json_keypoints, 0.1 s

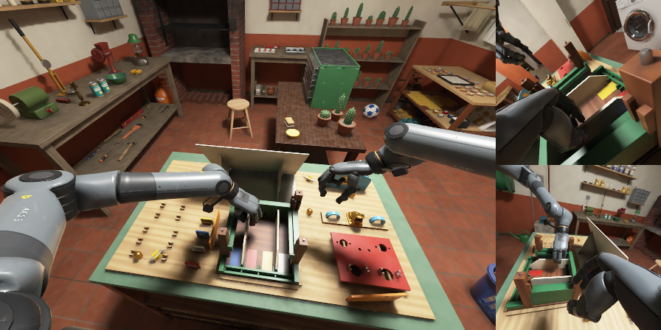R 516 -200 243, -37 21 -91, 49 87 0, 30, tips 17 23 123, 26 70 125, 6 70 124, -13 40 66. L 482 57 96, -1 -1 -100, 5 100 -1, 13, tips 16 -32 123, 25 -62 125, 6 -61 124, -13 -41 62. Base. Head 7 44. Camera 132 11 710, 72 9 -69, 13 -99 0
{"right": {"points": [559.5, -224.7, 352.3, 503.3, -221.5, 243.4, 527.8, -177.6, 243.6], "thumb": [16.7, 23.3, 123.4], "index": [25.6, 70.0, 124.6], "middle": [5.6, 70.1, 124.5], "ring": [-13.1, 40.5, 66.5]}, "left": {"points": [482.6, 58.9, 215.7, 482.8, 74.0, 95.5, 481.0, 40.8, 95.9], "thumb": [16.3, -32.0, 123.4], "index": [24.9, -62.0, 124.9], "middle": [5.6, -61.4, 124.2], "ring": [-13.3, -41.4, 62.0]}, "base": [0.0, 0.0, 0.000], "head": [0.129, 0.762]}

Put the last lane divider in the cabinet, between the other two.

{"right": {"points": [559.5, -224.7, 352.2, 503.3, -221.5, 243.3, 527.9, -177.5, 243.5], "thumb": [16.8, 23.2, 123.4], "index": [25.9, 70.1, 124.6], "middle": [5.6, 70.3, 124.5], "ring": [-13.2, 40.5, 66.6]}, "left": {"points": [482.8, 58.8, 234.6, 483.0, 74.1, 114.4, 481.1, 40.6, 114.8], "thumb": [16.4, -31.7, 123.4], "index": [24.6, -61.6, 125.0], "middle": [5.6, -60.8, 124.4], "ring": [-13.4, -40.7, 65.8]}}
